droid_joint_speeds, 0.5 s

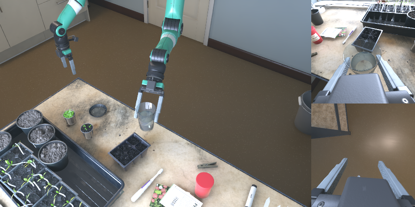R joints 0 48 7 0 -55 0, 421 -200 736, 0 0 -100, 0 -100 0, 80. L joints 30 13 85 0 -43 0, 468 467 893, 71 41 -57, 50 -87 0, 67. Torso joints 484. Base. Camera 921 966 1637, -50 -50 -71, -70 71 0

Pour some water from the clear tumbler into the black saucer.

[0.00, 0.00, 0.01, 0.00, -0.01, 0.00, 0.00, 0.00, 0.00, 0.00, 0.00, 0.00, -0.01, 0.22, 0.000, 0.023, -0.181, -0.096]
